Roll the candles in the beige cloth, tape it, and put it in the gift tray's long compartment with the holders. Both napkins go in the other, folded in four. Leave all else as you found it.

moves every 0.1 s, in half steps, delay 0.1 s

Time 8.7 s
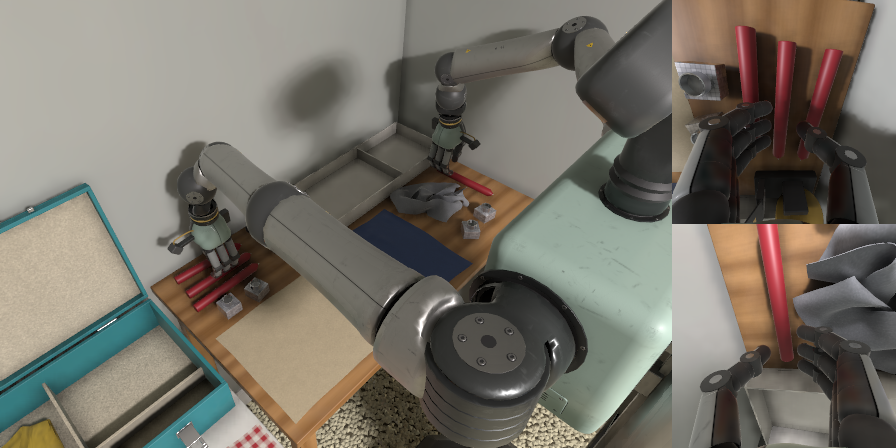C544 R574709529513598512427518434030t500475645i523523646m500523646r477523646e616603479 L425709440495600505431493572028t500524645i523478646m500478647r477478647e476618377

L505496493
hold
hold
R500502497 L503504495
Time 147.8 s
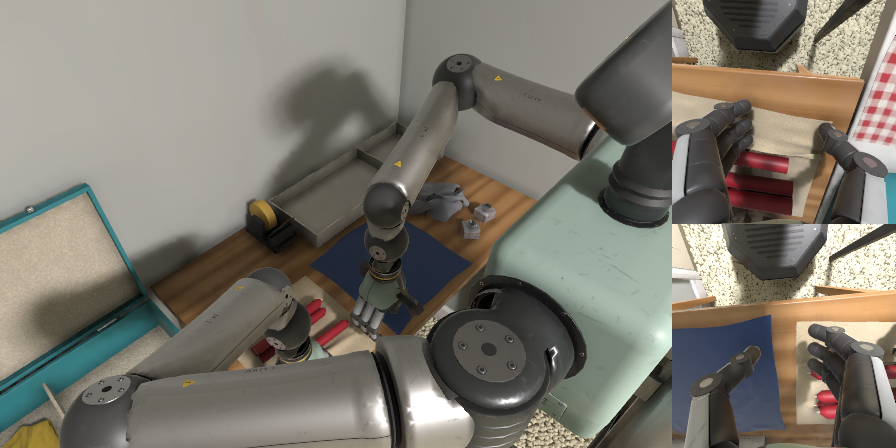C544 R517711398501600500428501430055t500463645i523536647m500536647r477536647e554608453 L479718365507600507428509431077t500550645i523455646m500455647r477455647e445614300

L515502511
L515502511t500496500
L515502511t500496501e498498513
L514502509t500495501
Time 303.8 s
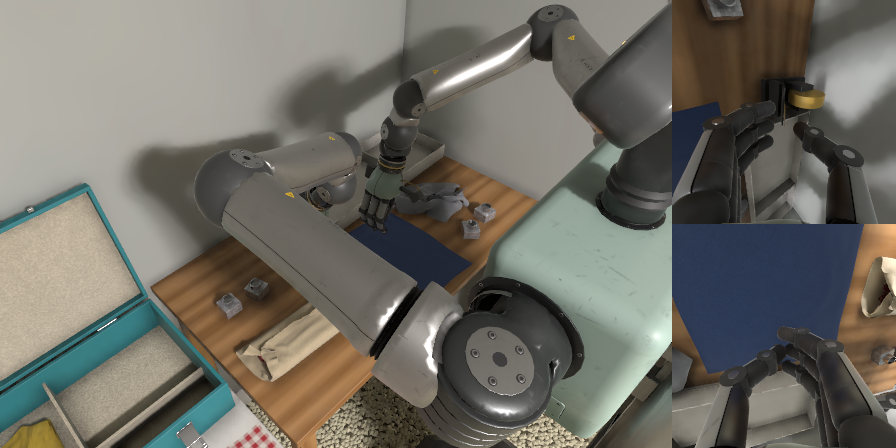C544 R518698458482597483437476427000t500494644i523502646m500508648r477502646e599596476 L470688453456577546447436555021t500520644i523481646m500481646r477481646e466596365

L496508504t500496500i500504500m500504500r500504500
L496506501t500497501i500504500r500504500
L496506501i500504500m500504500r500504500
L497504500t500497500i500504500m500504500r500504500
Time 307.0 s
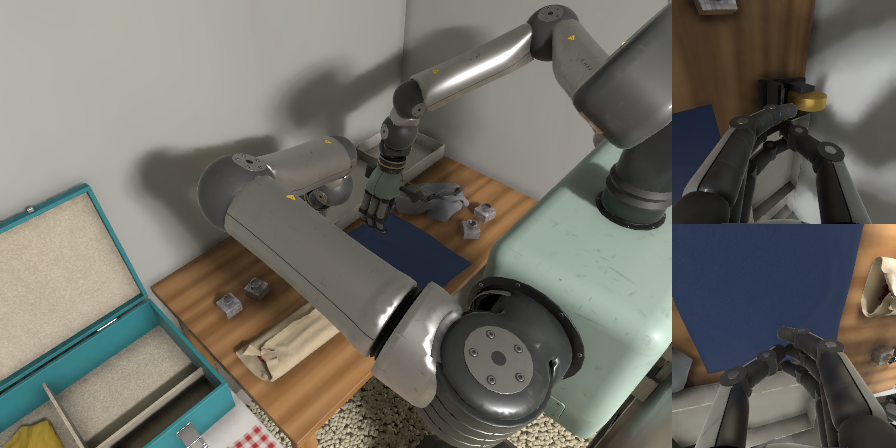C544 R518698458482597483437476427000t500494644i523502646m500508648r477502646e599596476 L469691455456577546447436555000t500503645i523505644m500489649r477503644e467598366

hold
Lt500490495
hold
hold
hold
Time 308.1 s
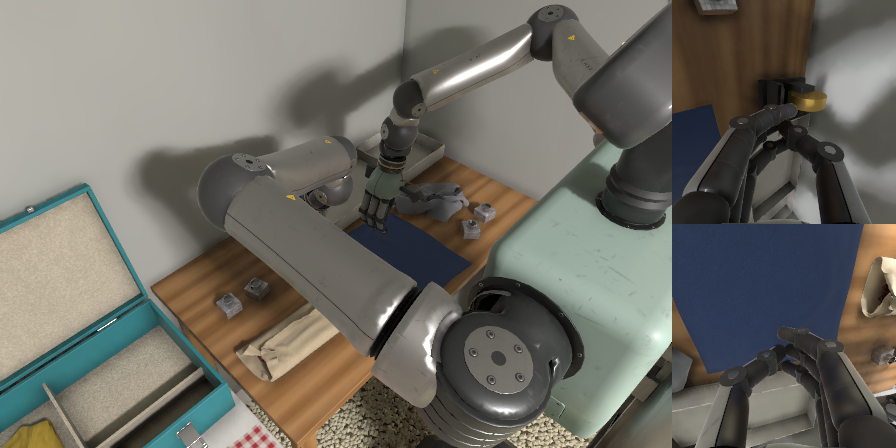C544 R518698458482597483437476427000t500494644i523502646m500508648r477502646e599596476 L469691455456577546447436555000t500502645i523505644m500489649r477503644e467598366

hold
hold
hold
hold
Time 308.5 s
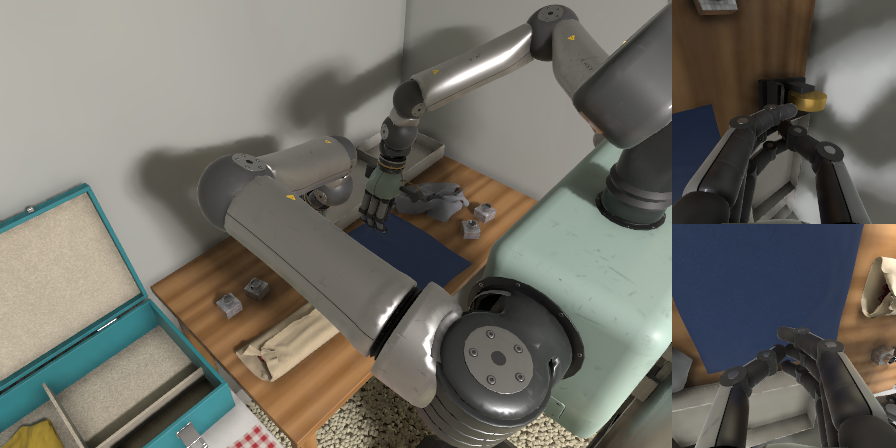C544 R518698458482597483437476427000t500494644i523502646m500508648r477502646e599596476 L469691455456577546447436555000t500502644i523505644m500488650r477503644e467598366

hold
hold
hold
hold
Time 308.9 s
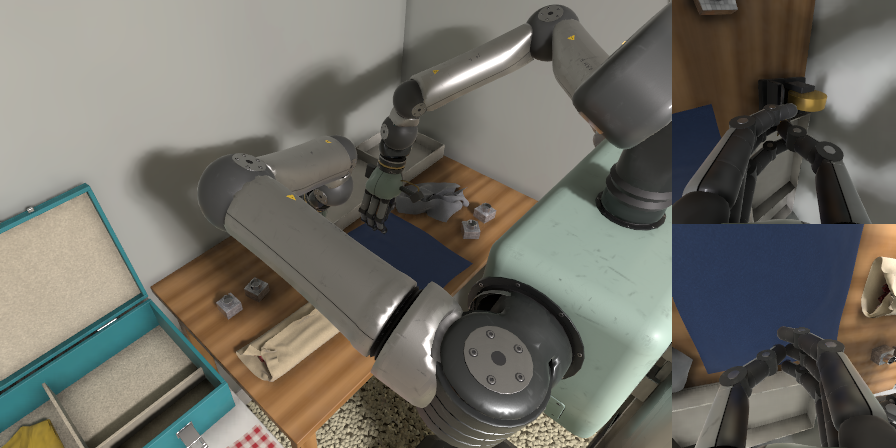C544 R518698458482597483437476427000t500494644i523502646m500508648r477502646e599596476 L469691455456577546447436555000t500501644i523505644m500488650r477503644e467598366

L499496499
L499494499
L497490500
L497490500
L497488500
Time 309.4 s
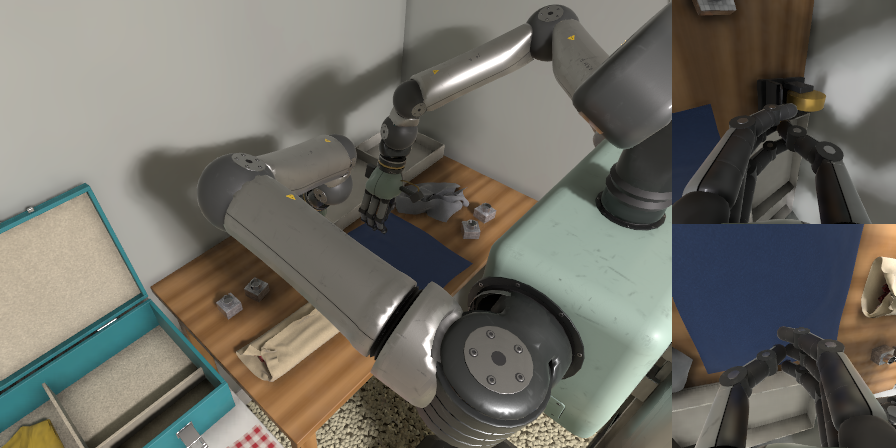C544 R518698458482597483437476427000t500494644i523502646m500508648r477502646e599596476 L468690455456577546447436555000t500501644i523505644m500488650r477503644e467597366

L500488500
L499488499
L502484496
L503482495
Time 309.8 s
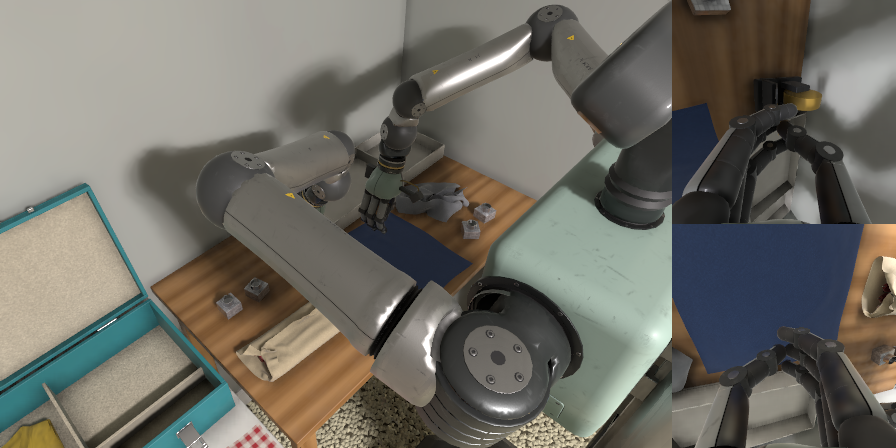C544 R518699458482597483437476427000t500494644i523502646m500508648r477502646e599596476 L467689456456577546447436555000t500501644i523505644m500487650r477503644e467597366

L506478492
L508474491
L508478491
R501500499 L505484493
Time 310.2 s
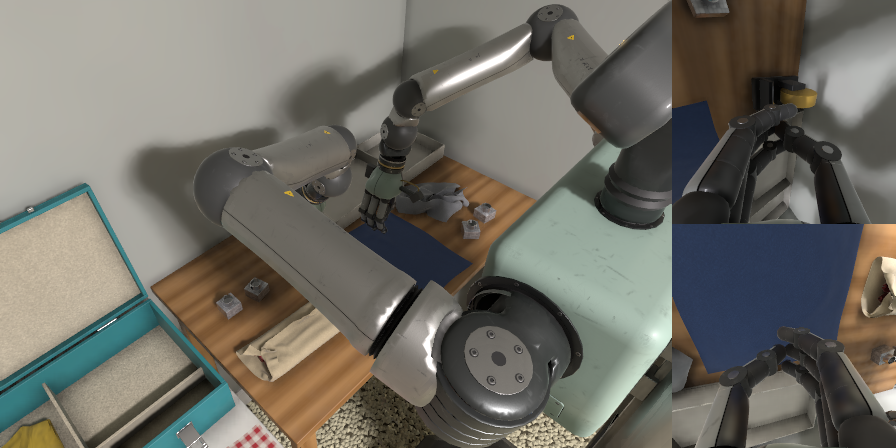C544 R518698457482597483437476427000t500494644i523502646m500508648r477502646e599596476 L468685455456577546447436555000t500498642i523505644m500490650r477503644e466595365

L502488496
L502488496
L503488495t500508503i500491503m500508497r500493503
L503490495
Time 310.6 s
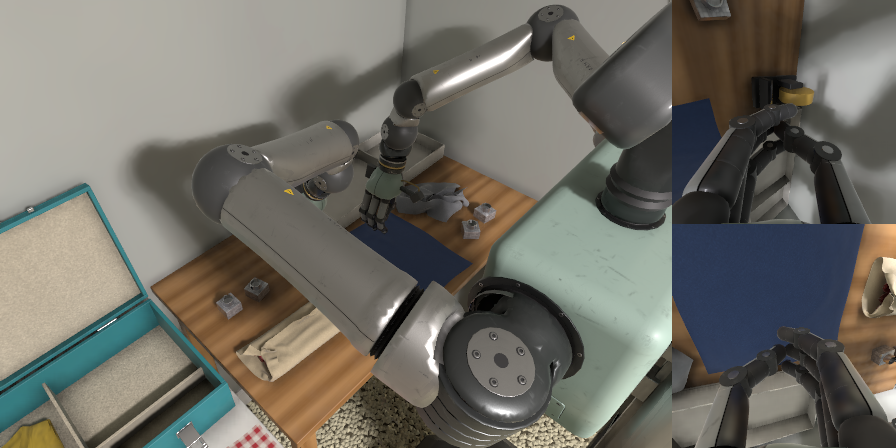C544 R518699458482597483437476427000t500494644i523502646m500508648r477502646e599596476 L469682455456577546447436555000t500497642i523505644m500488650r477503644e466593364

Lr500494502
Lt500505502i500497501m500507497
hold
Lt500502500
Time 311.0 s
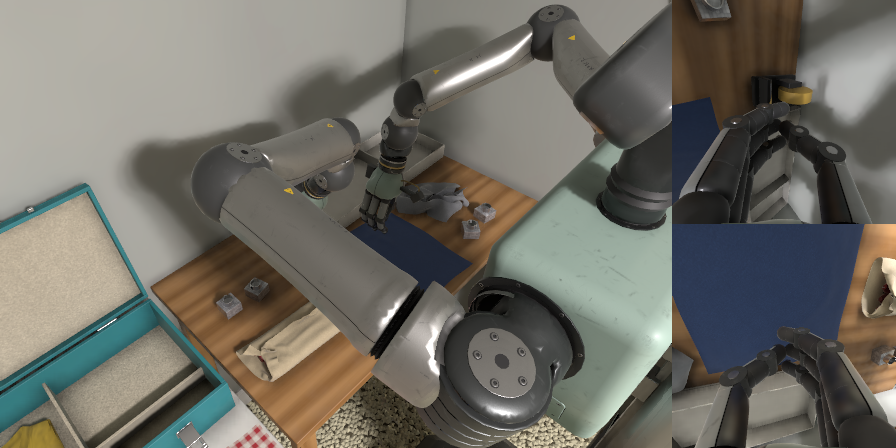C544 R519698458482597483437476427000t500494644i523502646m500508648r477502646e599596476 L469681454456577546447436555000t500504644i523496647m500490649r477497647e466592364

hold
hold
Lt500499500i500501500r500501500
R500498497 Lm500505497r500501499
hold
Lm500505498
Lm500505498
hold
hold
hold
Lm500505498
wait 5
Lt500500499
hold
hold
Lt500499499i500500499
hold
L502500496t500501500i500499500m500503498r500498501
Lt500503501i500497501m500502499r500497501
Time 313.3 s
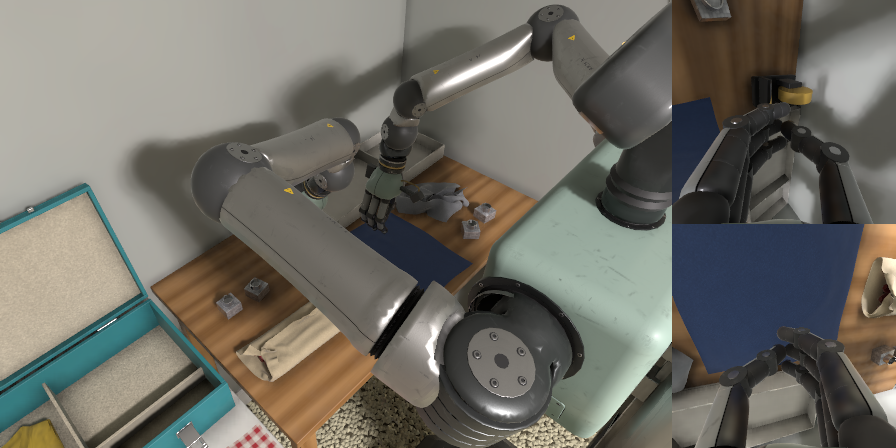C544 R518698458482597483437476427000t500494644i523502646m500508648r477502646e599596476 L469681454456577546447436555000t500505643i523498646m500492648r477498646e466592364

L503502495t500508501i500493501m500497499r500493501
L505504493t500504501i500496500m500500499r500496500
L505506493t500506501i500494500m500497499r500494500
L505508493t500502500i500497500m500499499r500497500
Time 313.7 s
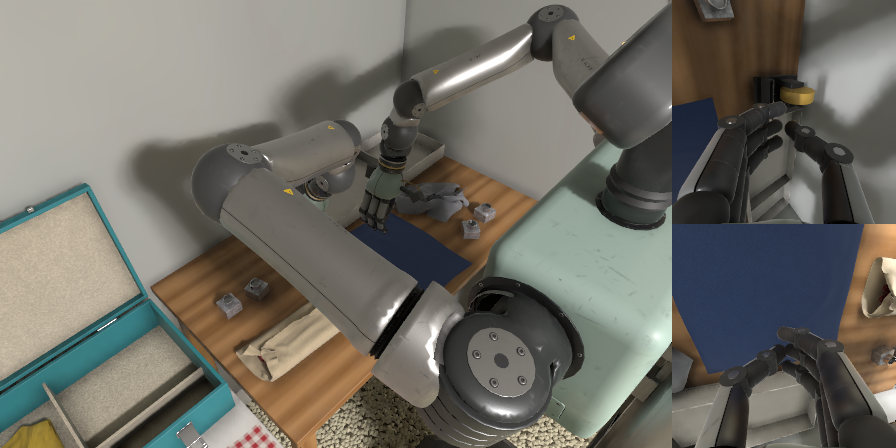C544 R518698458482597483437476427000t500494644i523502646m500508648r477502646e599596476 L470682454456577546447436555002t500510644i523493647m500491647r477493647e466593364

L505508493t500505500i500495500m500495499r500495500
L503508495t500507500i500493500m500493500r500493500
L502510496t500507500i500492500m500493500r500492500
L500512497
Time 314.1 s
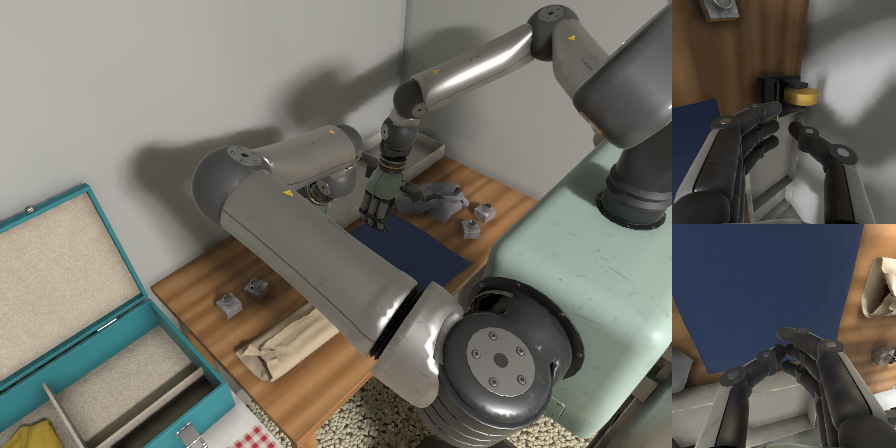C544 R518698458482597483437476427000t500494644i523502646m500508648r477502646e599596476 L471684453456577546447436555012t500516644i523487646m500486646r477487646e466594364

L500512500e505506509
L499512501i500499500r500499500
L497512500
L497512500t500500501i500501500m500501500r500501500
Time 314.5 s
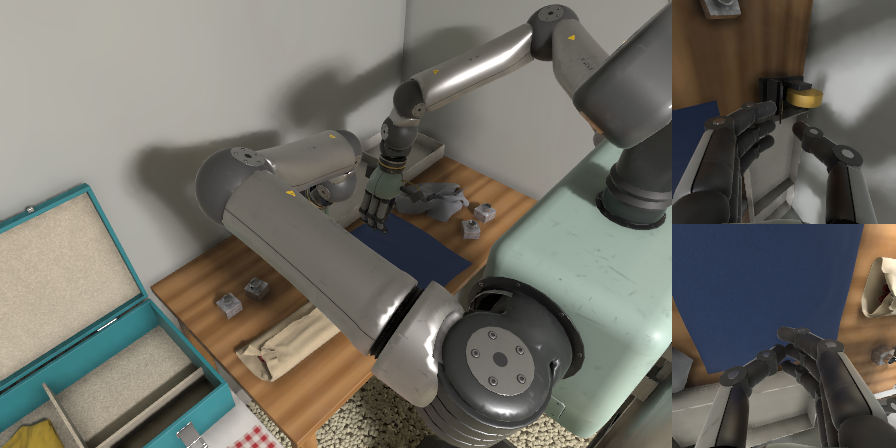C544 R518698458482597483437476427000t500494644i523502646m500508648r477502646e599596476 L470688453456577546447436555019t500519644i523482646m500482646r477482646e467595365

L496510501t500499500
L496510504t500493498i500504499m500504499r500504499
L496510504t500498500i500502500m500502500r500502500
L496510504t500497499
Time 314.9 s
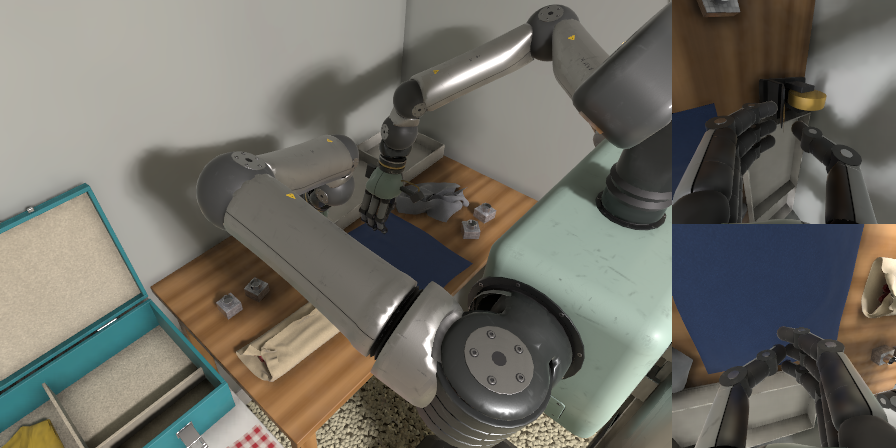C544 R518698458482597483437476427000t500494644i523502646m500508648r477502646e599596476 L469690455456577546447436555014t500517644i523484646m500484646r477484646e467597366

L494508503t500491497i500505499m500505499r500505499
L494504503t500499500i500502500m500502500r500502500
Lt500497499
Lt500491496i500506498m500506498r500506498
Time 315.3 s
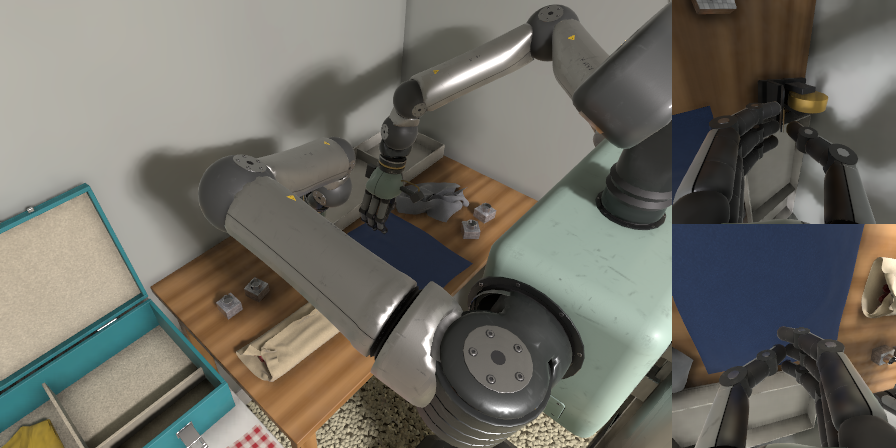C544 R518698458482597483437476427000t500494644i523502646m500508648r477502646e599596476 L468692456456577546447436555007t500512643i523487646m500487646r477487646e467599366

Lt500501502i500501501m500501501r500501501
L500500497t500501501i500501500m500501500r500501500
Lt500506503i500498501m500498501r500498501
Lt500503502
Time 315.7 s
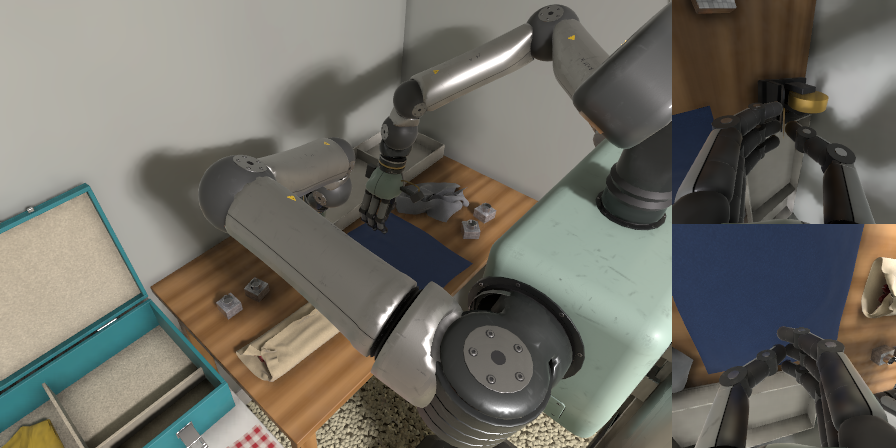C544 R518698458482597483437476427000t500494644i523502646m500508648r477502646e599596476 L468692456456577546447436555004t500511643i523489646m500489646r477489646e467599366

Li500500501m500500501r500500501
Lt500499500i500501500m500501500r500501500
Lt500494498i500503499m500503499r500503499
Lt500499500i500501500m500501500r500501500
Lt500496498i500502499m500502499r500502499
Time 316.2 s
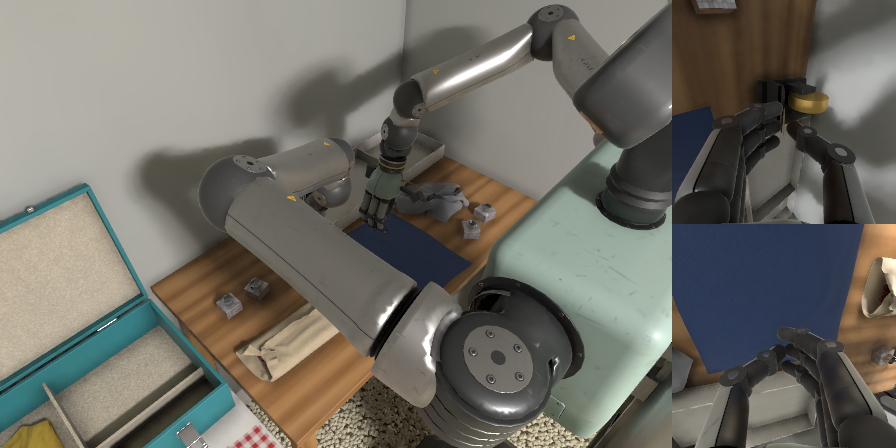C544 R518698458482597483437476427000t500494644i523502646m500508648r477502646e599596476 L468692456456577546447436555003t500511644i523490646m500490646r477490646e467599366

Lt500501501i500500501m500500501r500500501
Lt500498501i500503500m500503500r500503500
Li500504501m500504501r500504501
Lt500496501i500505500m500505500r500505500
Lt500495500i500505500m500505500r500505500
Lt500494500i500506500m500506500r500506500
Lt500493499i500505500m500507499r500505500
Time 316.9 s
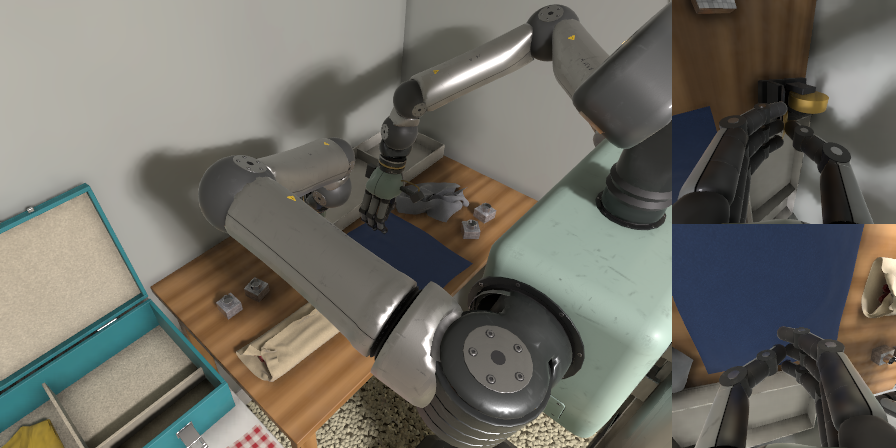C544 R518698458482597483437476427000t500494644i523502646m500508648r477502646e599596476 L468692456456577546447436555000t500509646i523494647m500493648r477494647e467599366

Lt500491496i500503498m500507497r500503498
Lt500480490i500508496m500513494r500508496
Lt500472483i500512494m500519491r500512494
Lt500471482i500511494r500512494
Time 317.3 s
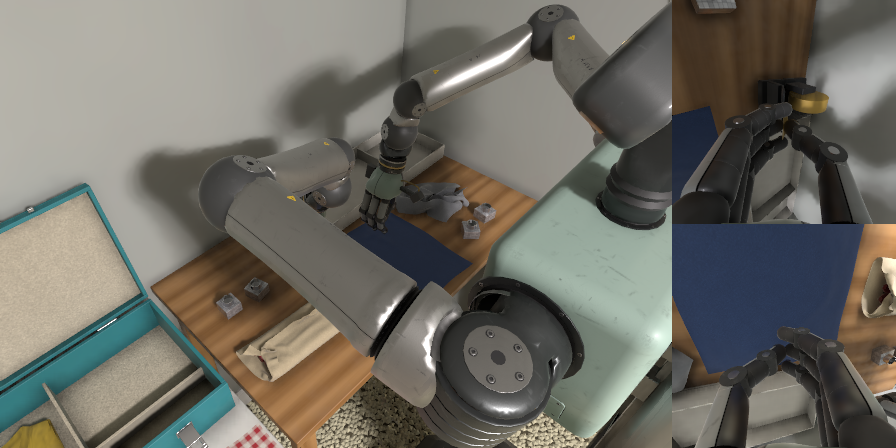C544 R518698458482597483437476427000t500494644i523502646m500508648r477502646e599596476 L468692456456577546447436555000t500508646i523500645m500492648r477500645e467599366

Li500507496r500508496
Lt500477485m500524490r500503499
L501498499i500501500
hold
hold
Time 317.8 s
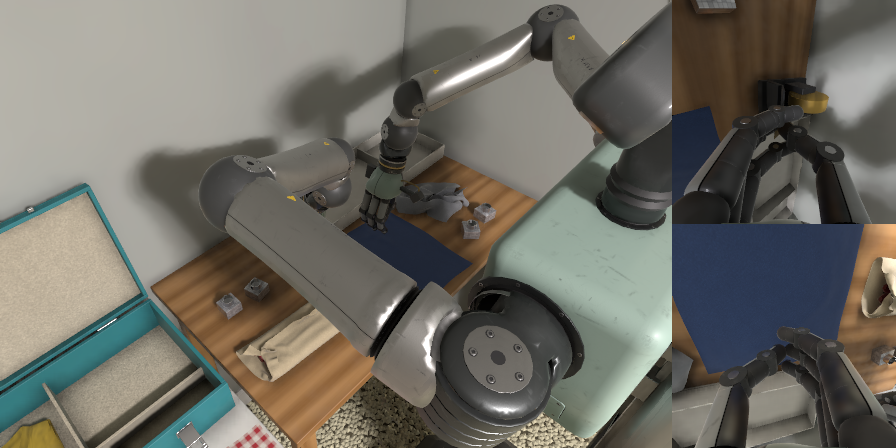C544 R518698458482597483437476427000t500494644i523502646m500508648r477502646e599596476 L468692456456577546447436555000t500502644i523511640m500488650r477511640e467599366

L500498497
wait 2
L499496499499500499500
L496494501496500496500
L494492505491500492500
L493490507488500489500
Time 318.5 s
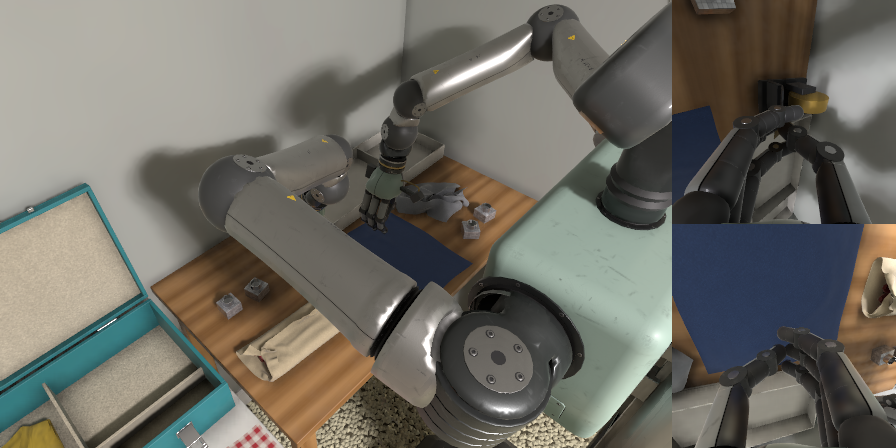C544 R518698458482597483437476427000t500494644i523502646m500508648r477502646e599596476 L467692456457578545446438556000t500502644i523511640m500488650r477511641e467599366

L491488508488500487500
L490488509487500485500m500525489
L488490508485498486500
L491492508486500488500
